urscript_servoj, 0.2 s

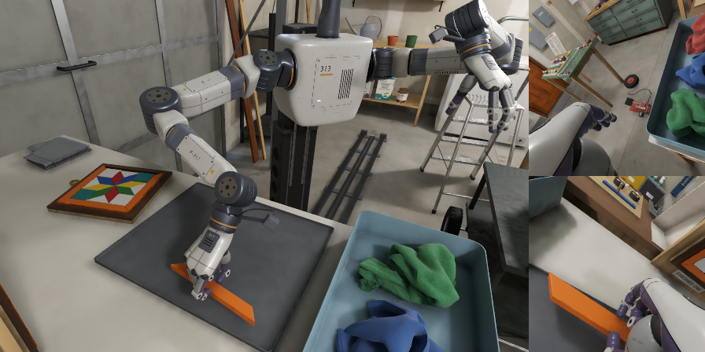R joints 57 73 -74 97 40 -72 91, 532 -519 48, 1 0 -100, 55 -83 0, 10, tips 17 29 107, 18 64 108, 7 44 68, -10 41 61, -21 40 55. L joints 102 38 -73 112 72 -98 70, 526 113 359, 0 0 -100, -100 0 0, 96, tips 15 12 123, 21 -106 124, 4 -106 125, -13 -107 122, -28 -104 102. Torso joints 685. Base. Camera 986 -602 608, -79 34 -52, 38 93 3
servoj([0.9875, 1.2815, -1.2845, 1.6895, 0.7002, -1.2584, 1.5889]) # right
rq_move(228) # right
set_thumb([0.017, 0.029, 0.107]) # right
set_index([0.018, 0.064, 0.108]) # right
set_middle([0.007, 0.044, 0.068]) # right
set_ring([-0.010, 0.041, 0.061]) # right
set_little([-0.021, 0.040, 0.055]) # right
servoj([1.7731, 0.6649, -1.2727, 1.9587, 1.2557, -1.7094, 1.2198]) # left
rq_move(0) # left
set_thumb([0.015, 0.012, 0.123]) # left
set_index([0.021, -0.106, 0.124]) # left
set_middle([0.004, -0.106, 0.125]) # left
set_ring([-0.013, -0.107, 0.122]) # left
set_little([-0.028, -0.104, 0.102]) # left
set_torso([0.685])
set_base([0.000, 0.000, 0.0000])

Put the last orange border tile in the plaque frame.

servoj([0.9474, 1.3758, -1.2633, 1.8150, 0.7351, -1.4138, 1.8046]) # right
rq_move(255) # right
set_thumb([0.017, 0.036, 0.103]) # right
set_index([0.020, 0.055, 0.104]) # right
set_middle([0.007, 0.044, 0.066]) # right
set_ring([-0.010, 0.041, 0.060]) # right
set_little([-0.021, 0.041, 0.054]) # right
set_base([0.000, 0.000, -0.0001])
